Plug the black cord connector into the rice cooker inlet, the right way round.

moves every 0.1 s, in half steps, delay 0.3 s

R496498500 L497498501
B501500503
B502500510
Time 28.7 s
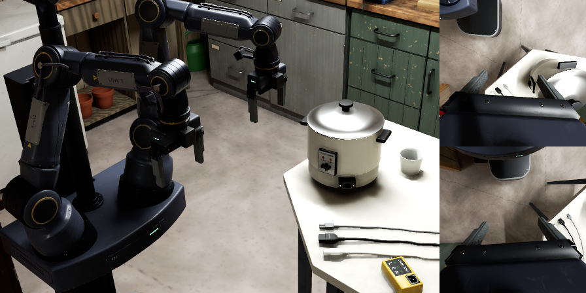C531 R465691539500600500568500573110e397638578 L520702625500600500568500573110e447634654

R498500499 L497498498 B504501521
B506501533
B508501543
B510501552
B511502560
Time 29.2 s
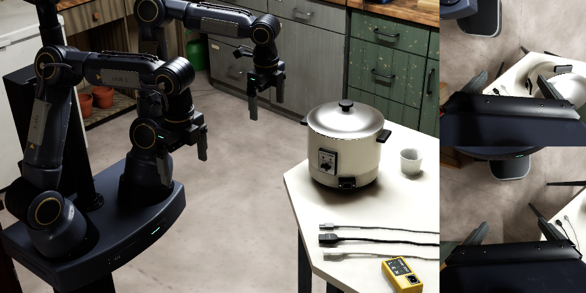C531 R468691541500600500565500576110e398638578 L519702630500600500565500576110e447634655

B513503569
B514503575
B514503577
B515503582
B516503583
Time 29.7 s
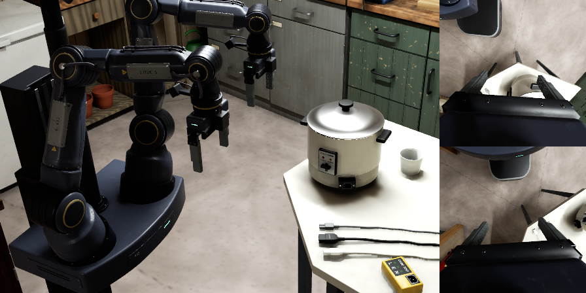C531 R484691556500600500547500588110e408638576 L516702652500600500548500588110e440634662

B516503584
B515503582
B515502580
B514502574
B513502569
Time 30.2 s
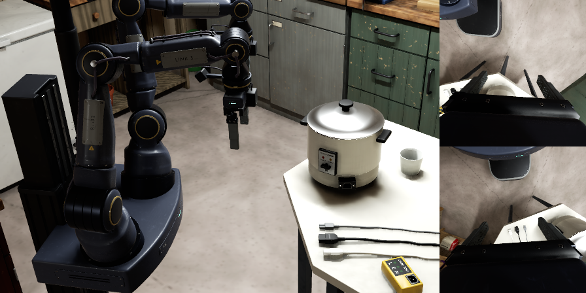C531 R501691580500600500520500598110e421638578 L503702682500600500520500598110e427634669

B511502562
B510502553
B508502544
B507501534
B504500523
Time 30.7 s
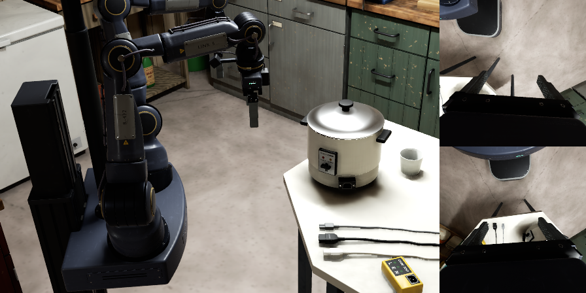C531 R509691604500600500495500600110e433638582 L485702703500600500495500600110e415634672

B502500513
hold
hold
hold
R500500496501500498460 L500500496500500500460
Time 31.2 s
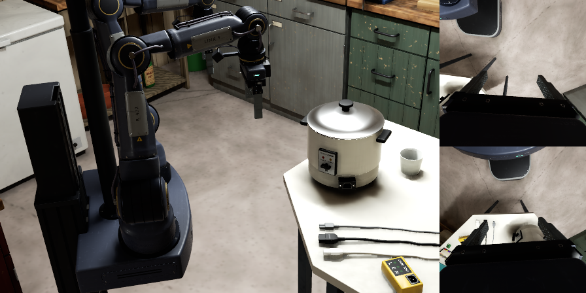C531 R510691613500600500486500599110e437638585 L477702710500600500486500599110e409635672

R506502490503496495460 L507502481501500498460
R516504482506492490460 L516508463501502498460
R525508473511490481500 L525514443499502497500
R532512466513486475460 L532518428499502497460
R537512462515484472460 L538522418500504496461
R541512459517484468471 L541524413501504494500
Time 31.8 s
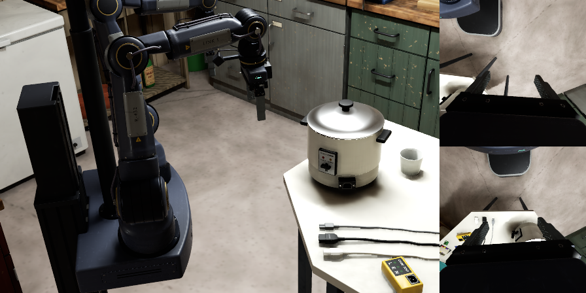C531 R512692611505600503482498598100e436637583 L480704705501600500487500599090e409635672

R544512459517482468500 L543524409500504493500
R545514457517482468500 L544524407499504495500
R544512459517482468500 L544524407499504495500
R542512458518482466500 L544526407500504496500
R542510458517482468500 L543524409500504496500
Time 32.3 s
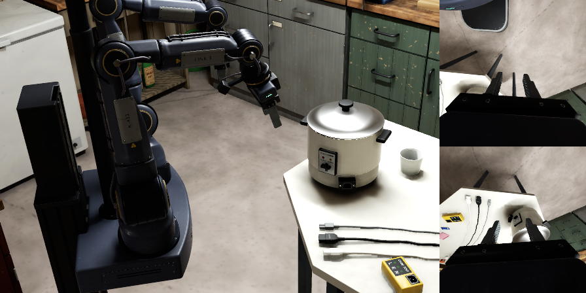C531 R523695601529594519466491594050e431633569 L490710684505600500490500599044e411635674

R542512458517482468500 L543526409499504495500
R541510459517484468500 L543524409499504495500
R541508459517484468500 L542524411500504493500
R541506459517482468500 L542524411500504493500
R537508462516482470500 L540524414500504496500
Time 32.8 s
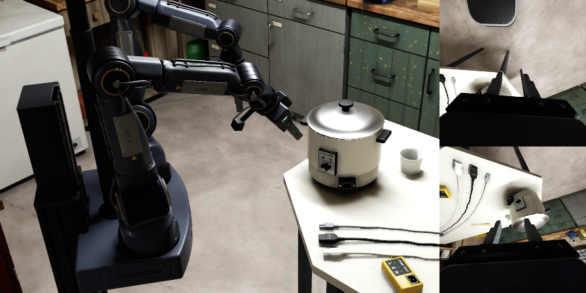C531 R533698592547580537450489586050e434630546 L501716663508600500493500600044e423635678

R532510466516484470500 L539522416500504496500
R532508466515486472500 L537522424499504495500
R532508466515484472500e542540418 L535522426499502495500
R535506461516482470500e552572375 L541524417499502495500
R537506457517484468500 L545524410500504496500
